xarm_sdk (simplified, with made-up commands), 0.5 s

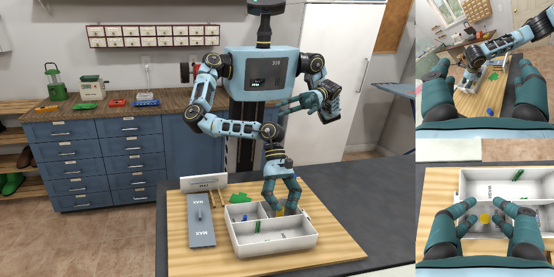R 643 -132 80, 64 -2 -77, -2 -100 1, 26, tips 19 -21 131, 19 21 131, -19 21 131, -19 -22 131. L 394 -3 284, 43 -89 -15, -86 -35 -37, 112, tips 19 66 131, 19 -66 131, -19 -66 131, -19 66 131. Base. Camera 1139 -446 571, -88 16 -45, 18 98 0
right.set_servo_cartesian([643.1, -131.9, 80.0, 179.5, -40.0, -0.9])
right.set_gripper_position(201)
right.move_thumb(18.6, -21.3, 131.2)
right.move_index(18.6, 21.2, 131.2)
right.move_middle(-18.6, 21.5, 131.3)
right.move_ring(-18.6, -21.9, 131.2)
left.set_servo_cartesian([394.0, -3.4, 283.8, -111.6, -66.6, -134.6])
left.set_gripper_position(850)
left.move_thumb(18.6, 66.1, 131.0)
left.move_index(18.6, -66.2, 131.0)
left.move_middle(-18.6, -66.2, 131.0)
left.move_ring(-18.6, 66.2, 131.0)
base.move(0.0, 0.0, 0.0)

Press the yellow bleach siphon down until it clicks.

right.set_servo_cartesian([643.5, -132.5, 91.3, 179.4, -40.1, -0.8])
right.set_gripper_position(191)
right.move_thumb(18.6, -18.9, 131.2)
right.move_index(18.6, 19.0, 131.2)
right.move_middle(-18.6, 18.9, 131.2)
right.move_ring(-18.6, -18.6, 131.3)
left.set_servo_cartesian([394.1, -3.3, 283.8, -111.5, -66.6, -134.6])
base.move(-0.2, 0.0, 0.0)
